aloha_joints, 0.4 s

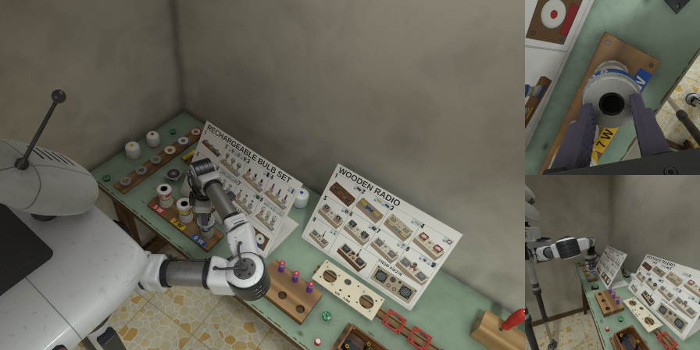R joints 68 103 -82 134 -75 86 116, 578 6 112, 0 1 -100, -76 -64 0, 33. Torso joints 632. Base. Camera 35 -566 1199, 56 37 -74, 62 -78 7
[1.187, 1.799, -1.436, 2.337, -1.308, 1.504, 2.027, 0.30, 0.632, 0.000, 0.000, 0.000]

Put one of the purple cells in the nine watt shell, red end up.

[1.294, 1.815, -1.348, 2.287, -1.236, 1.571, 1.891, 0.30, 0.632, 0.000, 0.000, 0.000]
